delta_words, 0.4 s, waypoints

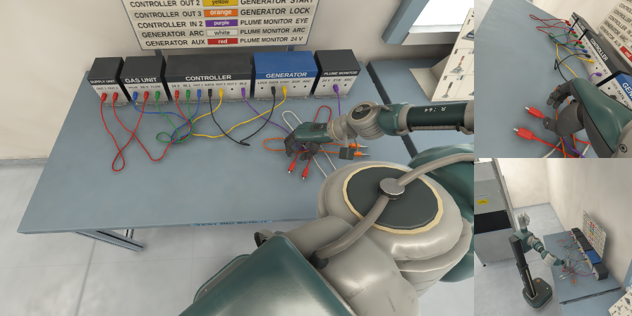R 185 588 346, -10 99 -8, -88 -5 46, 24, tips 15 28 124, 24 66 125, 6 66 125, -10 40 66, -22 39 60. Base. Head -37 60. Camera 1439, 0 87 49, 100 0 0

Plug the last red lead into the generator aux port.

R left 5 down 15 near 9 ccw 1 open 1t500500500i500501500m500500500r500500500l500500500 B500500500 E500500
